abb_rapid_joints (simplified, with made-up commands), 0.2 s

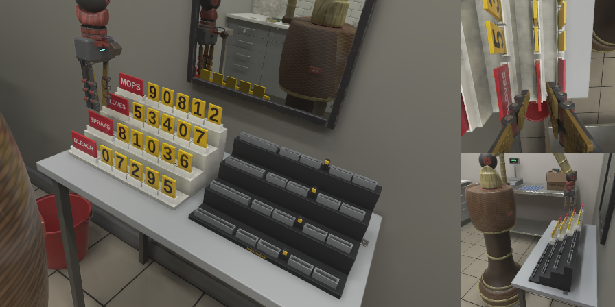R joints -45 43 30 73 0 34 -61, 495 458 910, 0 0 -100, -97 -26 0, 30. Torso joints 389. Base. Camera 131 -399 1272, 65 58 -49, 71 -69 13
MoveAbsJ [-44.5,42.8,29.8,73.2,0.0,33.6,-60.7], v10, fine, tool0;
g_MoveTo 29.7;
Set_torso [388.7];
Set_base [0.0,0.0,0.0];

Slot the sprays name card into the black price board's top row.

MoveAbsJ [-44.2,43.6,30.3,73.0,0.7,32.3,-62.1], v80, fine, tool0;
